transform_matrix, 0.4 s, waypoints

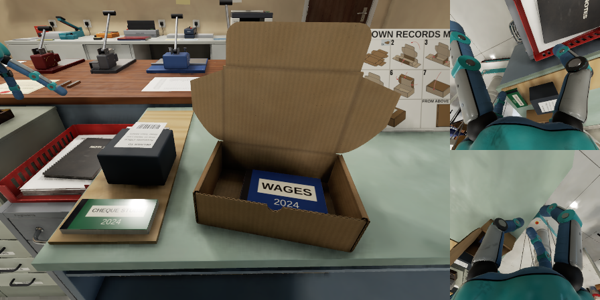R 497 -304 927, 14 10 -99, -99 -4 -14, 10, tips 0 -12 123, 39 0 123, 0 12 123, -97 0 107. L 404 533 903, 0 -1 -100, 77 63 -1, 110, tips 0 62 123, 96 0 109, 0 -62 123, -96 0 109. Base. Head 17 33. Camera 161 26 1051, 80 24 -55, 29 -96 0
right matrix: 0.052 -0.989 0.138 0.497 -0.994 -0.038 0.103 -0.304 -0.096 -0.143 -0.985 0.927; gripper: 0.010; thumb: 0.000 -0.012 0.123; index: 0.039 0.000 0.123; middle: 0.000 0.012 0.123; ring: -0.097 0.000 0.107
left matrix: -0.633 0.774 -0.003 0.404 0.774 0.633 -0.010 0.533 -0.006 -0.009 -1.000 0.903; gripper: 0.110; thumb: 0.000 0.062 0.123; index: 0.096 0.000 0.109; middle: 0.000 -0.062 0.123; ring: -0.096 0.000 0.109
base: 0.000 0.000 0.000
head: 0.297 0.581

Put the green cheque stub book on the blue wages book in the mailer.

right matrix: 0.050 -0.989 0.140 0.497 -0.994 -0.036 0.103 -0.306 -0.097 -0.144 -0.985 0.927; gripper: 0.011; ring: -0.097 0.000 0.108
left matrix: -0.625 0.781 -0.002 0.407 0.780 0.625 -0.011 0.531 -0.007 -0.009 -1.000 0.903; thumb: 0.000 0.061 0.123; index: 0.095 0.000 0.109; middle: 0.000 -0.061 0.123; ring: -0.097 0.000 0.109
base: -0.001 -0.003 0.064
